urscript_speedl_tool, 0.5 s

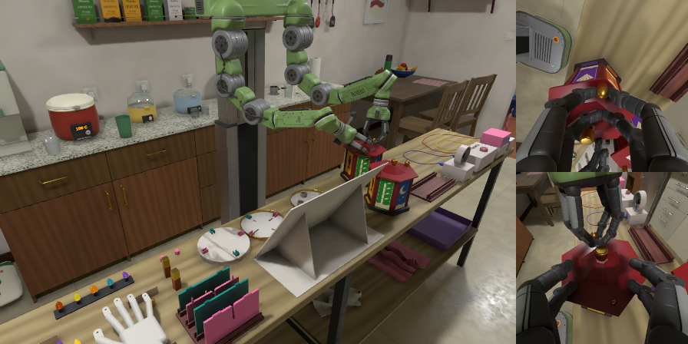R 426 528 1285, 72 57 41, 49 0 -87, 80, tips 18 -48 147, 18 48 147, -18 48 147, -18 -48 147. L 505 537 1339, -8 98 -15, 87 0 -49, 11, tips 18 13 146, 18 -14 146, -18 -5 143, -18 5 143. Base. Camera 709, 0 46 89, 100 0 0

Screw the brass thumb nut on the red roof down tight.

speedl(in_tool([0.000, 0.000, 0.000, 0.00, 0.00, 0.00]), a=5) # right
rq_move(93) # right
set_thumb([0.000, 0.000, 0.000]) # right
set_index([0.000, 0.000, 0.000]) # right
set_middle([0.000, 0.002, 0.002]) # right
set_ring([0.000, 0.000, 0.000]) # right
speedl(in_tool([0.008, -0.024, -0.001, 0.26, -0.01, 1.48]), a=5) # left
rq_move(254) # left
set_thumb([0.001, 0.002, 0.002]) # left
set_index([0.000, -0.004, 0.003]) # left
set_middle([0.000, -0.002, 0.002]) # left
set_ring([0.000, 0.002, 0.002]) # left
set_base([0.000, 0.000, 0.000])
